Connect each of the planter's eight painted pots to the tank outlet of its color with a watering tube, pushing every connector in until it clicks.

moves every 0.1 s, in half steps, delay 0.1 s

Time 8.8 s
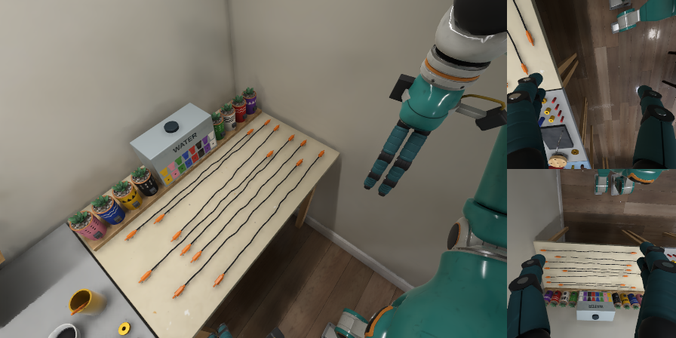C554 R556579317500600500444500417126t500425646i512574647m488574647e618557335 L489634241500600500561500421126t500575645i512426647m488426647e474583168

hold
B504502497
B513505492
L496502502 B524509485
B535513479
B544516473
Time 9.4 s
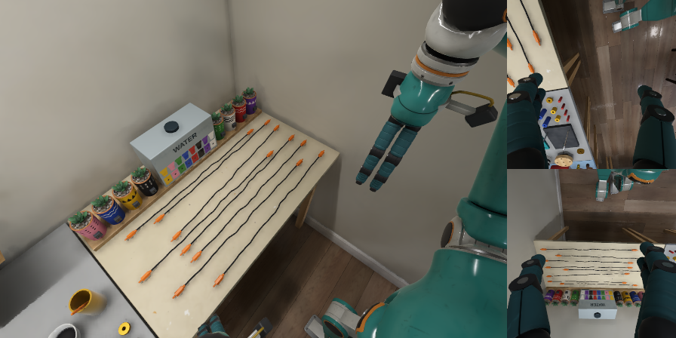C554 R552578320500600500441499419126t500425646i512574647m488574647e615557336 L482634246499600500559501419126t500575645i512426647m488426647e467583172

B551518469
B556520465
B559521463
B561522462
B561522462
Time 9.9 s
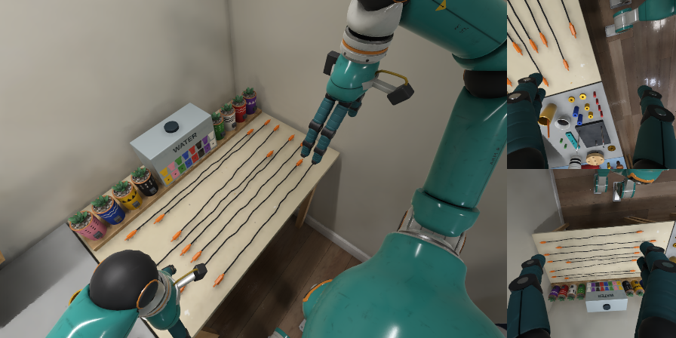C554 R532579333500600500431500427126t500425646i512574647m488574647e599557340 L454634269500600500548500412126t500575645i512426647m488426647e432583197

B557520464
B553518467
B547517471
B539515476
B530511481
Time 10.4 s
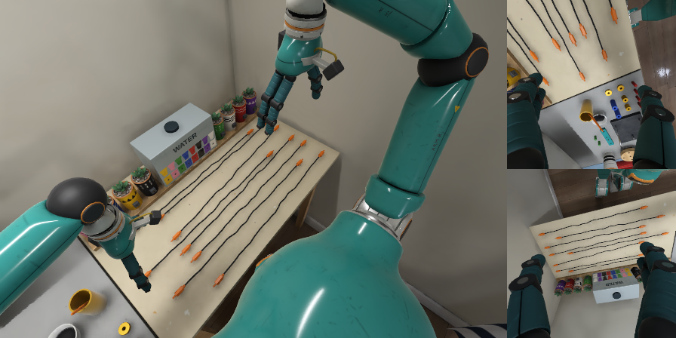C554 R515579349500600499423500437126t500425646i512574647m488574647e582557348 L430634296500600500536500407126t500575645i512426647m488426647e398583227

L503498497500500500500 B519507487
B508503495
hold
hold
hold
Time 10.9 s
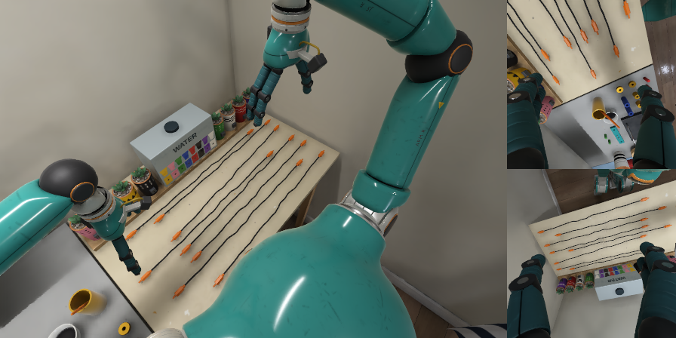C554 R512579353500600500421500439126t500425646i512574647m488574647e577557351 L425634302500600500533500406126t500575645i512426647m488426647e388583238

hold
hold
hold
hold
hold
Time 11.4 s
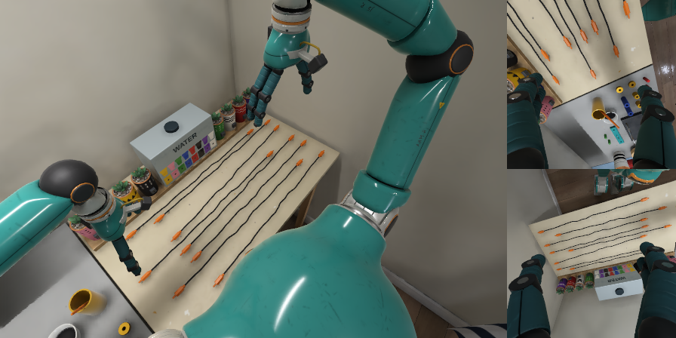C554 R512579353500600500421500439126t500425646i512574647m488574647e577557351 L425634302500600500533500406126t500575645i512426647m488426647e388583238

R498500499499498502500
R497502497497496503500
R496502494495496507500e509502499
R494502493494494510500
R491502490490490513500e518504498
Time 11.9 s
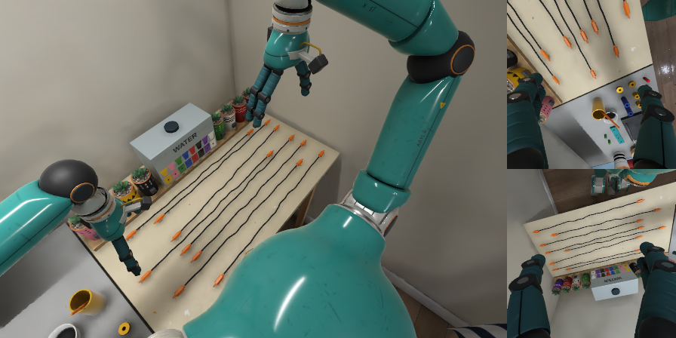C554 R511579352496600497423495437126t500425646i512574647m488574647e578557351 L425634302500600500533500406126t500575645i512426647m488426647e388583238

R487504489486486518500e521504495
R484502485487484523500e525506497
R481500484485484526500e526510500
R479494481484484530500e530512501
R478490480482482534500e532514502
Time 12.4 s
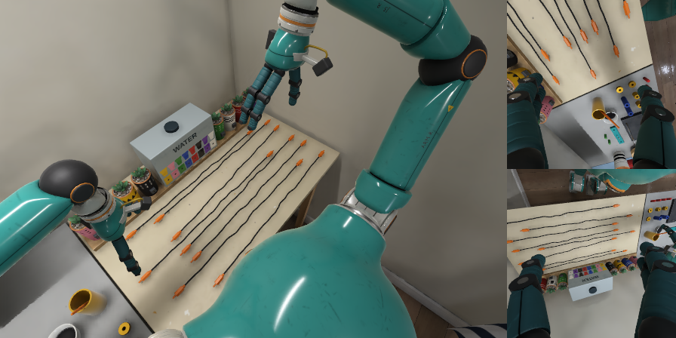C554 R506579348477596483435472429126t500425646i512574647m488574647e584559350 L425634302500600500533500406126t500575645i512426647m488426647e388583238

R473486481480482539500e536516501
R471480480480484544500e538520502
R471470482478484549500e539524505
R471464486479486554500e538526507
R472456495480490557500e539530509
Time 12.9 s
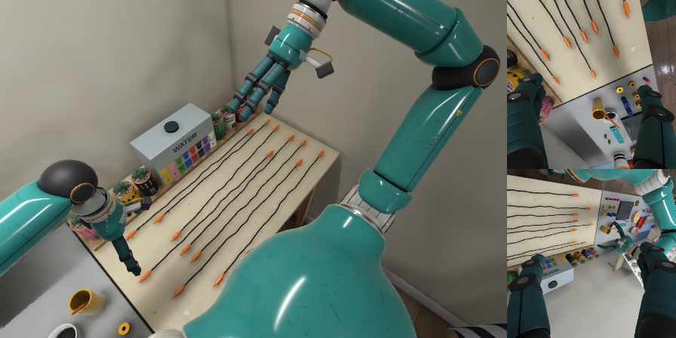C554 R498573342446574461467438429126t500425646i512574647m488574647e593563351 L425634302500600500533500406126t500575645i512426647m488426647e388583238

R473448502479496558500e537534510
R476440512476500561500e536536512
R478436523476506561500e535540516
R480436539476512560500e531542519
R485442554475520557500e528544522
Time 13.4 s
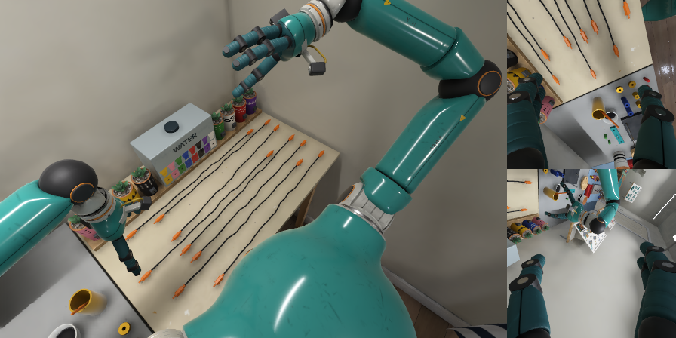C554 R490556345417525451509418444126t500425646i512574647m488574647e603572354 L425634302500600500533500406126t500575645i512426647m488426647e388583237

R485452570475526552500e525546525
R487466583473532547500e518548526
R485486593471536536500e512548529
R481510598469540524500e505546532
R476538600470542512500e499544534
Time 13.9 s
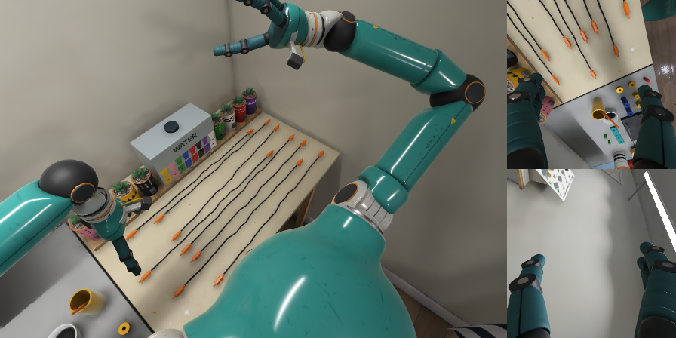C554 R486546368406476477532415459126t500425646i512574647m488574647e608584360 L425634302500600500533500406126t500575645i512426647m488426647e388583238

R468568593470542499500e494544536
R463596578472538485500e488540536
R459624561473532470500
R460640542478528459500
R467652534479524449500e474524533
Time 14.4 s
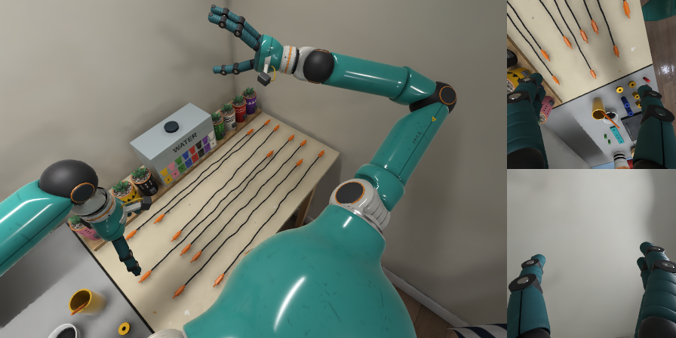C554 R476571390402487516509404475126t500425646i512574647m488574647e606596370 L425634302500600500533500406126t500575645i512426647m488426647e388583238

R480648539481522445500e471516529
R496634552482522443500e470510527
R513622565482522441500e469506524
R529610569483520440500e468500522
R538602560481518439500e466496521
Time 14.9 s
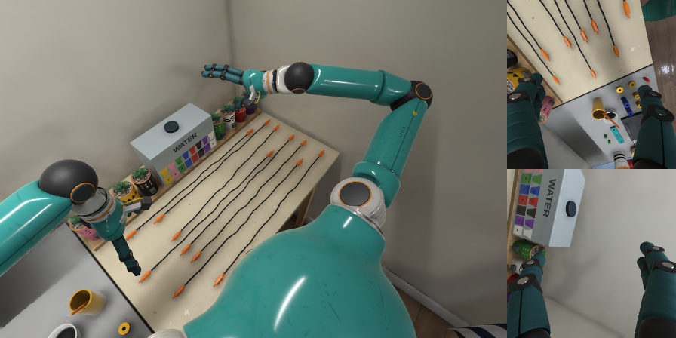C554 R474610404415541533455411496126t500425646i512574647m488574647e598600378 L425634302500600500533500406126t500575645i512426647m488426647e388583238

R545592544480512441500e467494519
R552584527479506440500e467492517
R558572512478500442500e469488513
R561558498477494444500e470488512
R560542489478492448500e470486510
